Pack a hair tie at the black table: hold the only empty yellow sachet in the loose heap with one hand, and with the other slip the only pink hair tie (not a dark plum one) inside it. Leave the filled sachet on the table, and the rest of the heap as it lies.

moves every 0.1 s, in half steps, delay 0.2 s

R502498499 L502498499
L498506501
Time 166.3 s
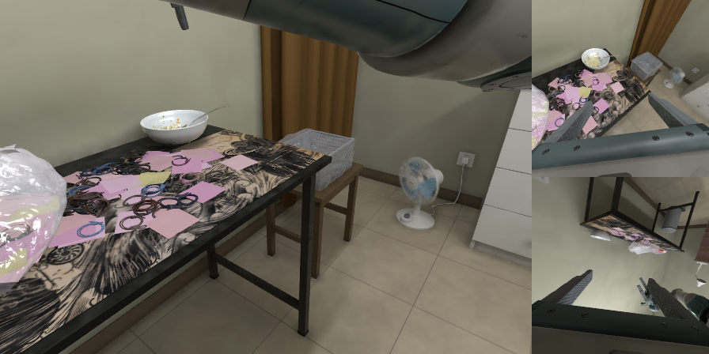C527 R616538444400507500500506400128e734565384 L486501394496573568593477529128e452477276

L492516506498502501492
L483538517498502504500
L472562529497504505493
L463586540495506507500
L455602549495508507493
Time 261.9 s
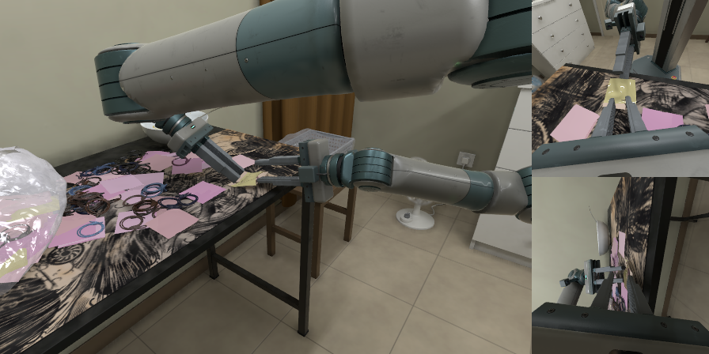C527 R494587426417524551511596473031e635584388 L483593432575564482476500403024e457522366

hold
hold
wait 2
R505498496
R509498495
R516496491
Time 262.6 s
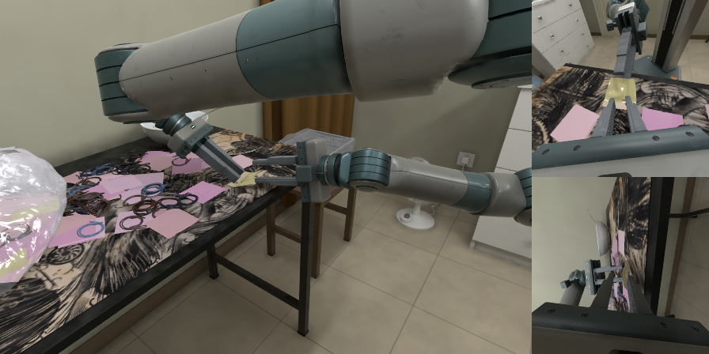C527 R493586426417524551509595470031e633584387 L483593432575564482476500403024e457522366

R519494489502500499500
R527492485502498496500
R532492486502496493505
R536486490504492486500
R537482497503486479511e528454576
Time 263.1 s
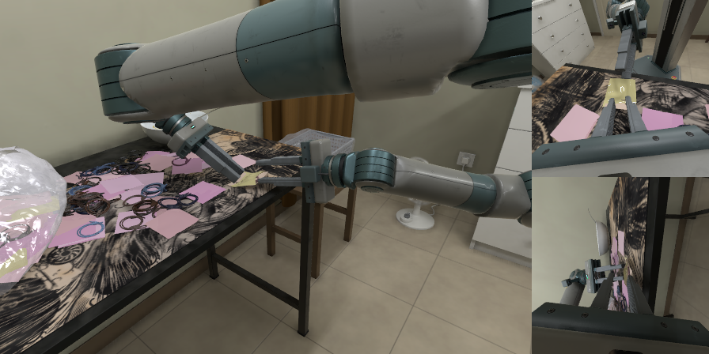C527 R496586424417525551510595470031e635585387 L483593432575564482476500403024e457522366

R536478506501480470500e527424606
R536476511500476463505e523402620
R537474513499474459500e519386621
R536474511499474459503e514380612
R533478511499478464500e510392592
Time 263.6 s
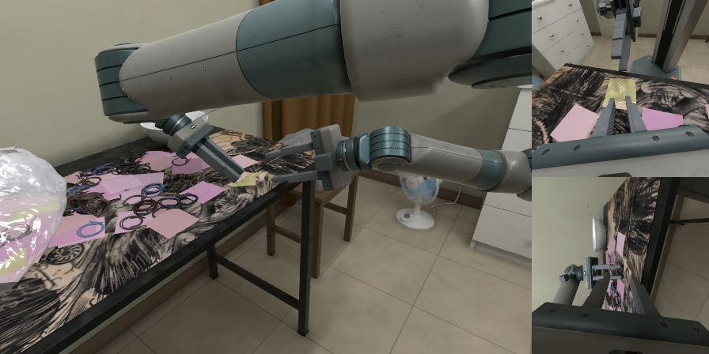C527 R503583424418536543527593474047e642576402 L483593432575564482476500403024e457522366

R528482508499482472500
R518488503499488483500
hold
hold
hold
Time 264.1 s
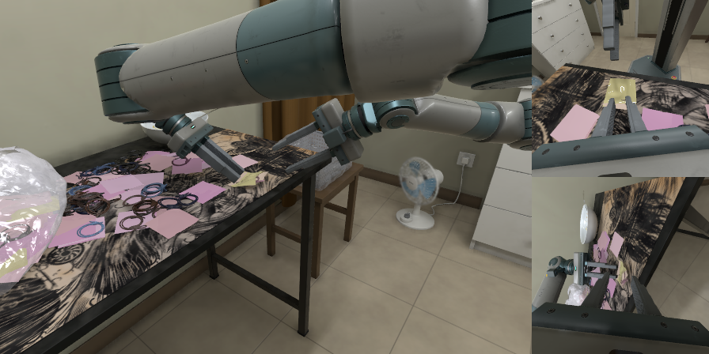C527 R509579427423555532551584479050e644557419 L483593432575564482476500403024e457523366

R503498500
hold
R507496499 L502496499
R516496500 L500490497
R532494504500502500500 L500480497
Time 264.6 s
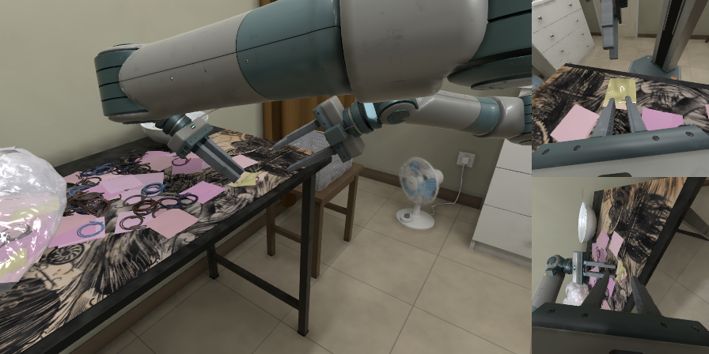C527 R509579427423556530552583479050e644556419 L483593432575564482476500403024e457523366

R552490508499504498500 L500466497501504502500e500480506
R573486511500506497500 L503460497502510506500
R588484514499506496500e570490517 L506462495506518510500
R601484516499508496500e581490518 L512470492510526515500
R605484518499508496500e587488518 L515476490513534518500
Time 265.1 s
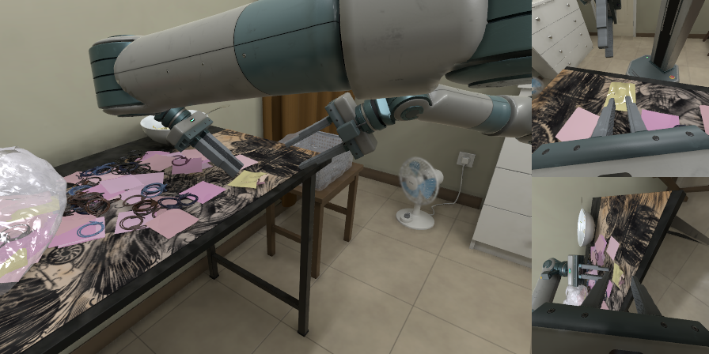C527 R518578428424557532552582478050e650556421 L483588432573566480474500404024e456520366

R608484518497508497500e590488513 L517482489515540521500
R609484517497508497500e590486510 L517484489515542521500
R611482519497508497500e593484507 L517484489517544523497
R611482519499508496500e593484504 L518484490515544521500
R605484518499508496500e588482501 L518482490514544522500
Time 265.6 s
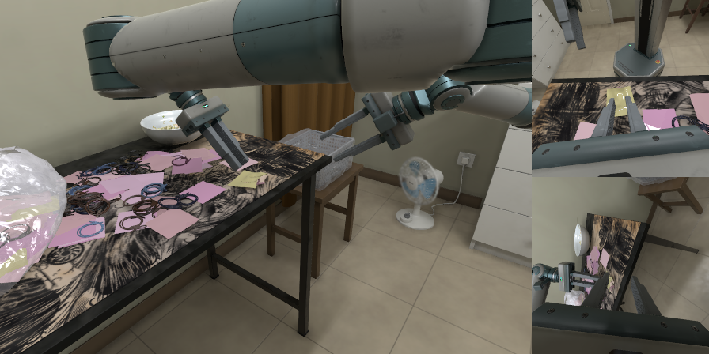C527 R539575432427559535553581474050e667554424 L485585430557576471450504413024e456514367

R594486514499508496500e581482499 L516484491514544522500
R577488513e567484498 L516484491515542524500
R557490509499504498500e550488497 L516484494517542523500
R539494506e534492497 L516482494517544523500
L516482494515544521500
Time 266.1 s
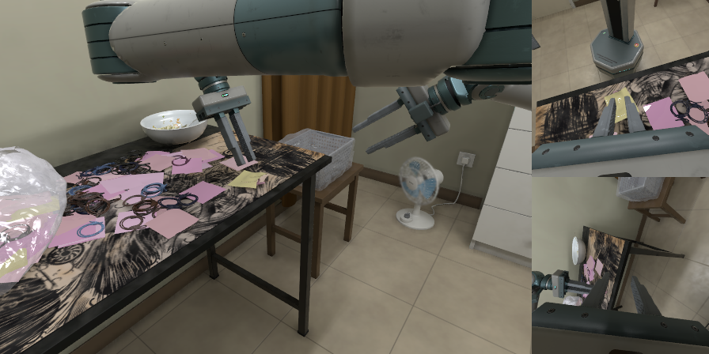C527 R558572436431561538554579471050e685551424 L488582428534587465426502433021e456509368

L516484494515544521500
L516488494515542521500
L513492494515542521500
L512498492514542522500
L512502492515544524497
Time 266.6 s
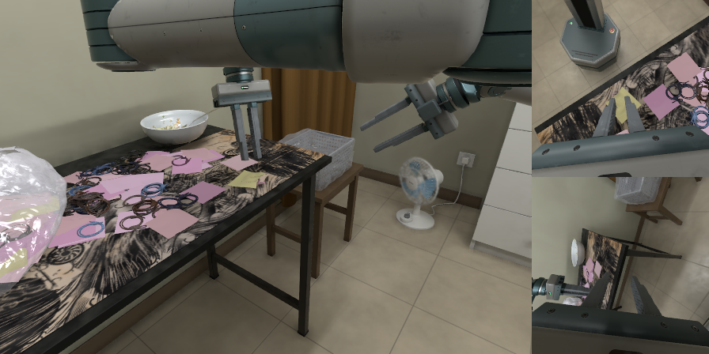C527 R561572437431561538554579470050e689550424 L491579427510594469409495458021e456505369

L512506492517544523500
L512508492517544523500
L511508491515542521500
L510508494515542521500
L512508492515542521500
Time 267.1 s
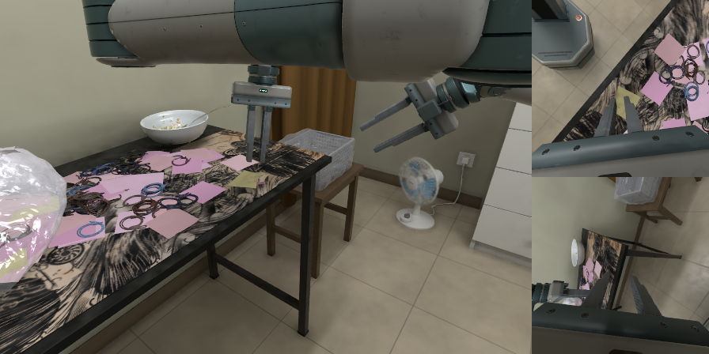C527 R561572437431561538554579470050e689550424 L493581426486597480402483486018e456504369

L513508494514544522500
L513506494514544522500e504496507
L515506495515544521500
L515504495515542521500
L515504495515542521500
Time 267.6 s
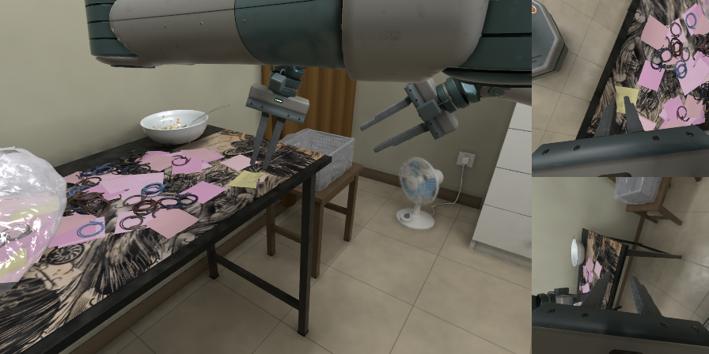C527 R561572437431561538554579470050e689550424 L495583425467595497406468513018e456504370

L515504495515540521500
L515504495513536518500
L512502495510528515500
L509500498506518510500
hold
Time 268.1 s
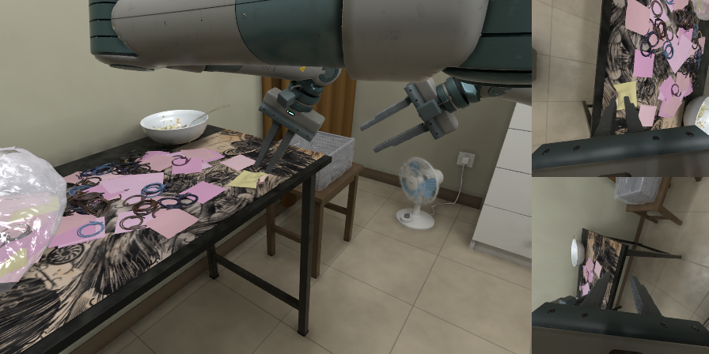C527 R561572437431561538554579470050e689550424 L498584425456588517418453534018e457505370

L503498497501504502500
L502498499
hold
hold
L500502497503500503500
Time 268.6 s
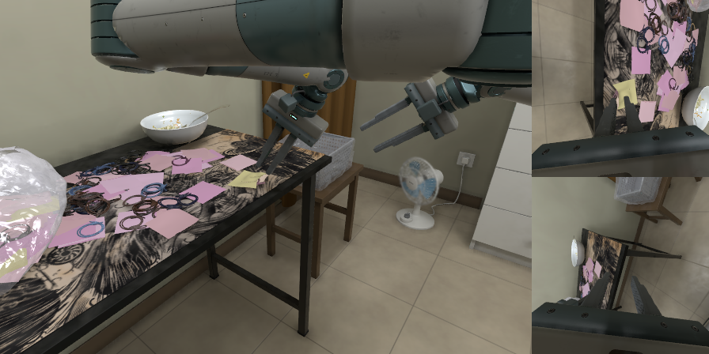C527 R561572437431561538554579470050e689550424 L498584425455587521422450538018e457505371

L500508497504500507497
L497514497506500513500
L496518498508500519500
L494518500508500519500
L494518500509500516500
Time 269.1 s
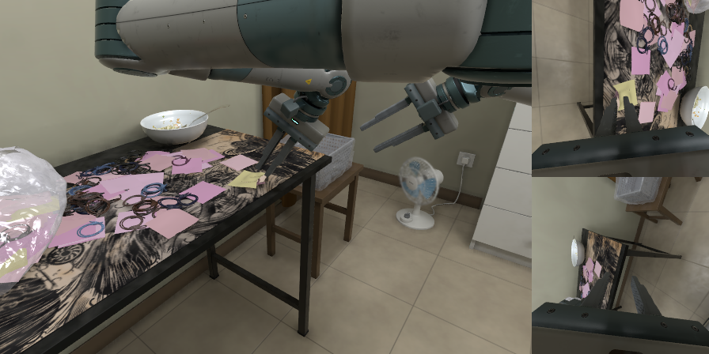C527 R561572437431561538554579470050e689550424 L498586424451584523424446536015e457507372

L491512502506500513500
L490508503506500510500
L488504505504500507500
L488502505
L490500503
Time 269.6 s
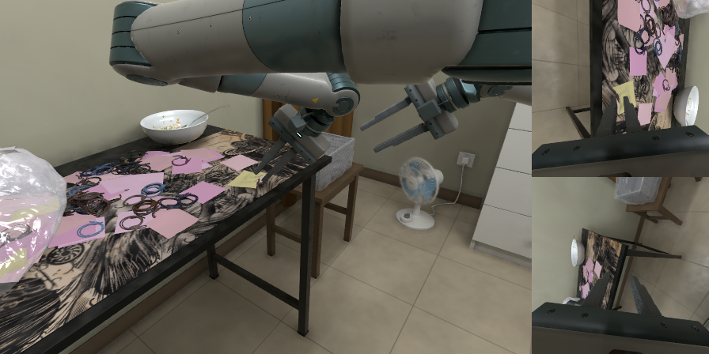C527 R561572437431562538554579470050e689550424 L496589425443577527430437533015e460510375

L491500502
hold
hold
hold
hold
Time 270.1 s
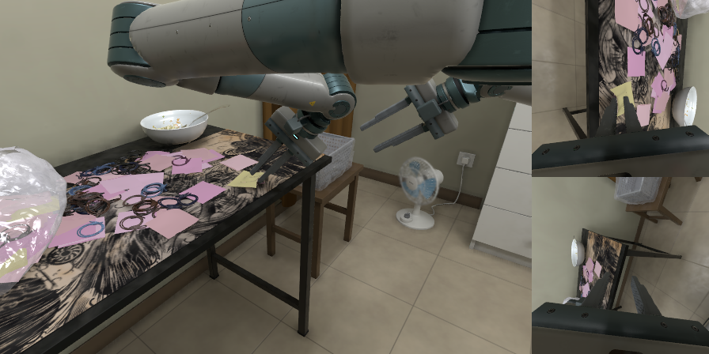C527 R561572437431561538554579470050e689550424 L494590426442577528431436533015e460511375

L502498499500500500485
hold
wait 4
L502494499
L500490500500500497500
L498486501498500494500
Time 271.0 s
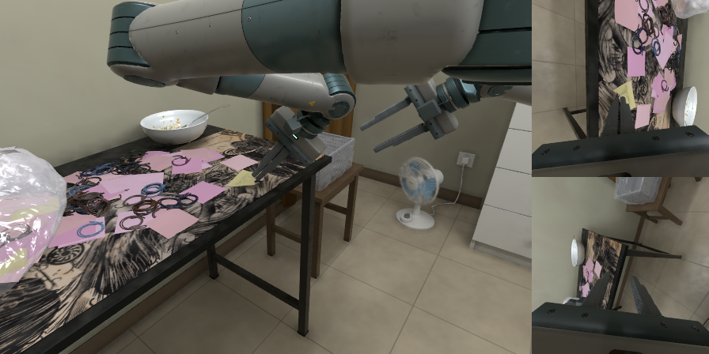C527 R561572437431561538554579470050e689550424 L494590426442577527431436533002e460511375

L496480501495500491500
L494476502494500487500
L491474505491500484500
L488472505489500478500
L487472506488500474500
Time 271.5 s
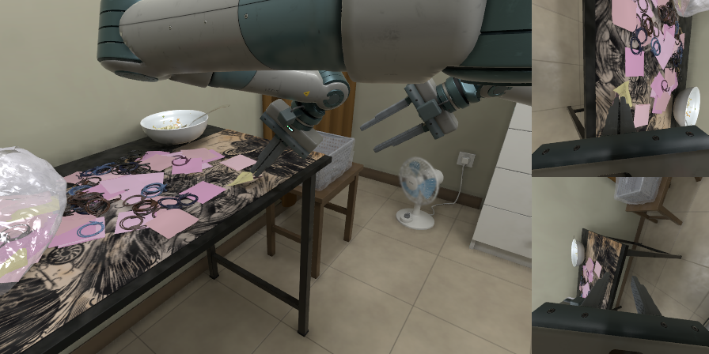C527 R561572437431561538554579470050e689550424 L493587427446580525428441535002e458508372

L487472506488500474500
L488476505490500477500
L493482504494500484500
L497488503497500490500
L500494500
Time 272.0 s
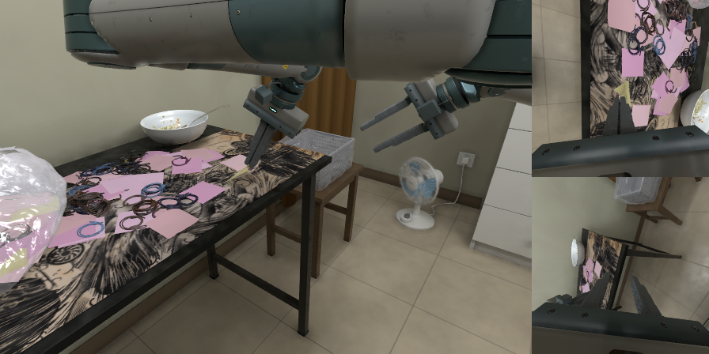C527 R561572437431561538554579470050e689550424 L490582428460590519419456539002e453503363

hold
hold
hold
L500492500499496496500
L497486500497492490500
L494476502492484478500
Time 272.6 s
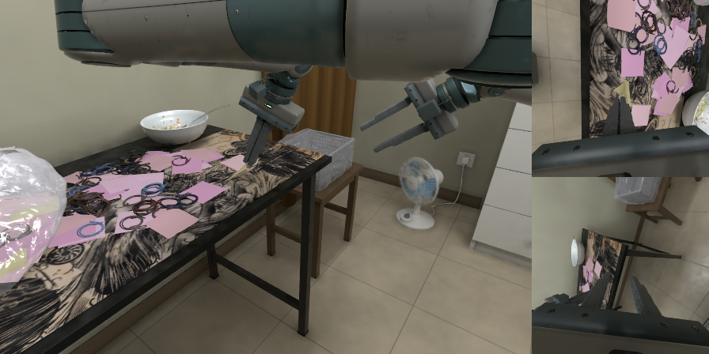C527 R561572437431561538554579470050e689550424 L489582428463591518418459539002e452502361

L491468502490478469500
L488462505487474464500
L485460505487470464500
L474462506490468467500
L460466508494464471500
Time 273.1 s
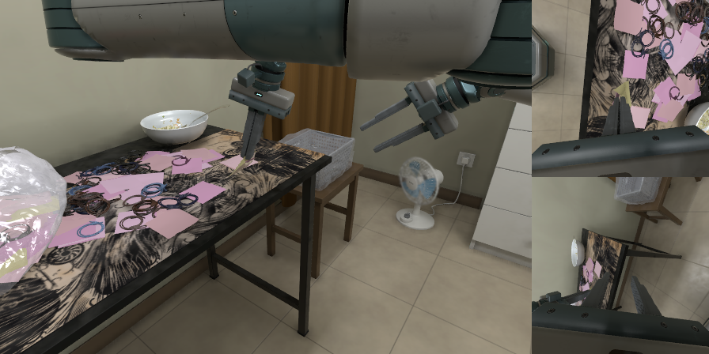C527 R561572437431561538554579470050e689550424 L488578429476597509409474532002e450500358

L434476509496458480500
L416484509500454487500
L403490509502450493500e495494478
L396492510502450496500
L394490512502450496500
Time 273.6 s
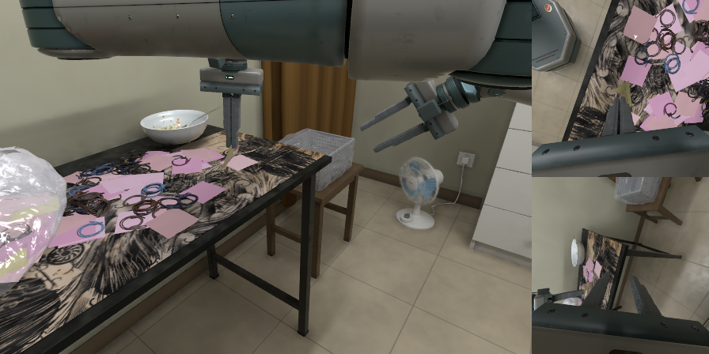C527 R561572437431561538554579470050e689550424 L478572431494600501400494507002e448499352

L391492511500450497500
L391492511502448499500
L393492510502448499500
L394492509502450499500
L398492510503452497500
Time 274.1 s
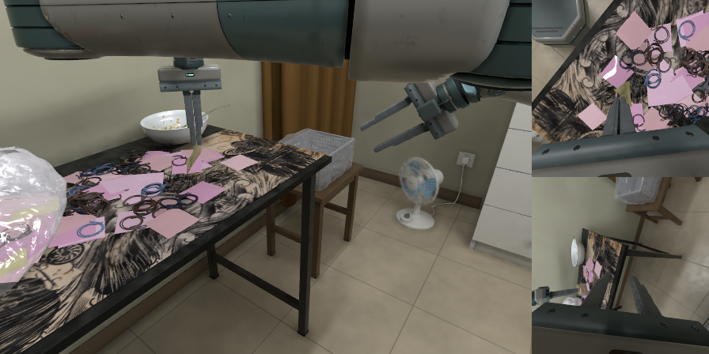C527 R561572437431561538554579470050e689550424 L456571433498600499404497472002e447498349

R503498497 L416494509502460499500
L437494506502464499500
L463494503501454502500
L482494500501436502500
L494496500501410502500e505494509
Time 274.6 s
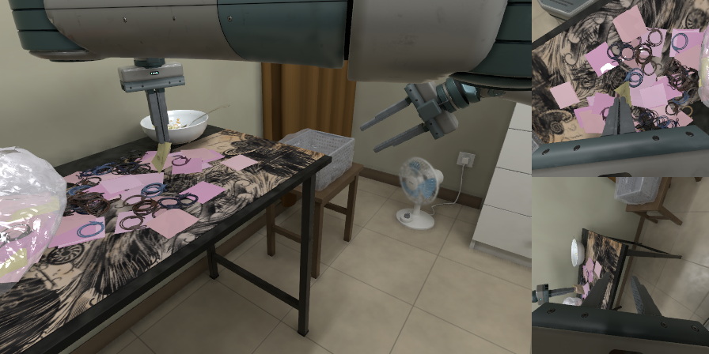C527 R561572437431562538554579470050e689550424 L437570435500600500418500443002e448499351

L499498498500390500500
L502498499500374500500
R502498499 L503498497500364500500
L504496499500360500500
L503496497501358502500
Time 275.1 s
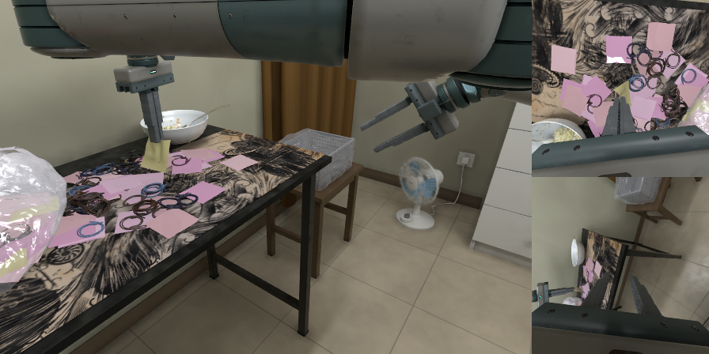C527 R562572437431561538554579470050e690550424 L434570435500600500466500406002e448498351

L503496497501360502500
L503496497501370502500e503498503
L502496499502408499500
L502496499502448499500
L502498499
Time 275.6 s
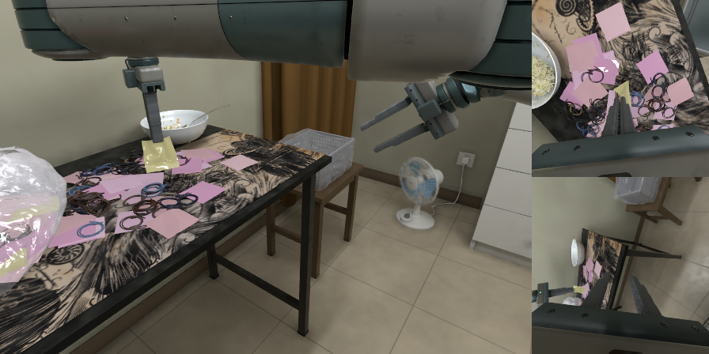C527 R561572437431561538554579470050e689550424 L434570435499600500558500418002e448498351

hold
hold
hold
L502498499500494500500
L500500497499486498500
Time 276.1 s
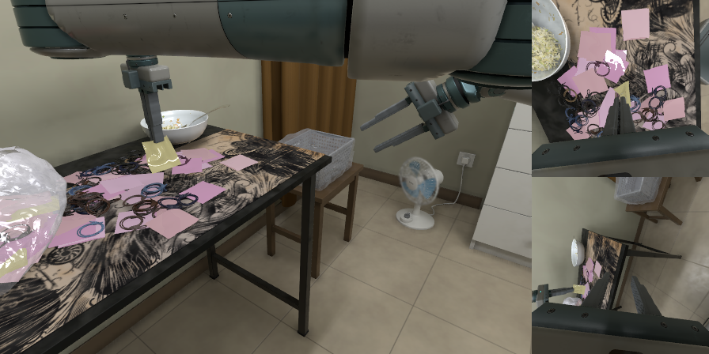C527 R561572437431561538554579470050e689550423 L434570435500600500575500433002e448498351

L499504498497472497500
L496508498497462497500
L496510498499454496500
L496510498499452496500
L494510500498450494500
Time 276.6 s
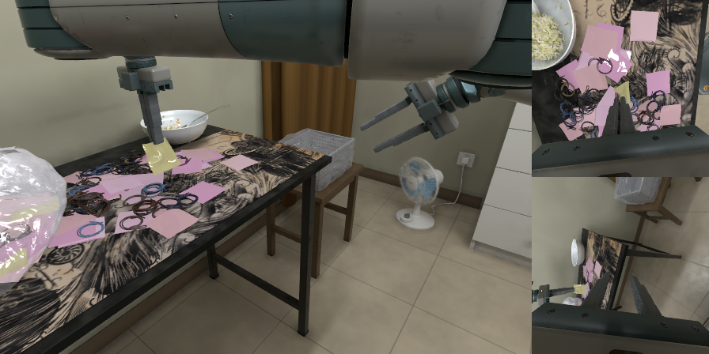C527 R561572437431561538554579470050e689550423 L434571435502600499584498446002e448498352

L494510500498450494500
L494512500498450494500
L493514498498450494500
L493520498499454490500
L490526498498460486500
